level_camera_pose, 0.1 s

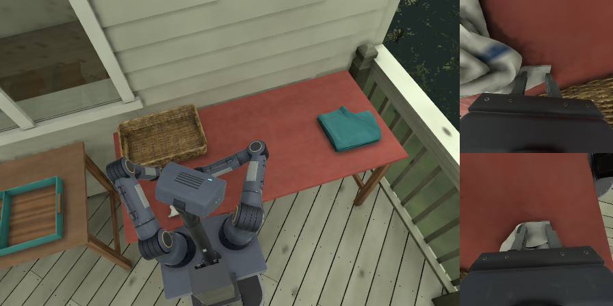R -243 1585 714, 1 100 0, -18 0 -98, 37. L -437 1582 830, 17 91 39, -91 0 41, 37. Base. Camera 2403, -6 85 52, 100 7 0
R439896429501600500482500402037 L391896457517591539409500541037 B500500500

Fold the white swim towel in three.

R439897429 L391896458
